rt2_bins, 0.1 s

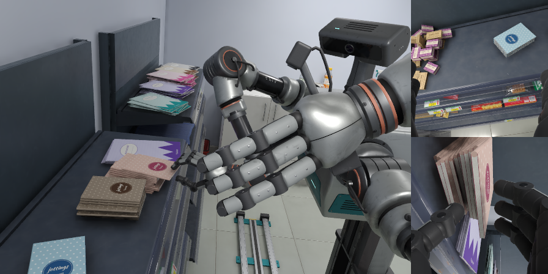R 499 3 1173, 96 -24 -17, 16 -4 99, 31, tips 0 -25 145, 23 23 147, 0 24 147, -23 23 147. L 402 509 1476, 85 -4 -53, -18 -96 -22, 126, tips 0 76 145, 23 -74 147, 0 -74 147, -23 -74 147. Base. Camera 437 849 1655, 0 -92 -40, -100 -4 9

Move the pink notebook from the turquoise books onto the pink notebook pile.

0 125 128 131 128 128 128 192 128 128 128 128 128 128 128 128 128 128 128 128 128 128 128 128 128 128 0 128 128 128 128 128 128 128 128 128 128 128 128 128 128 128
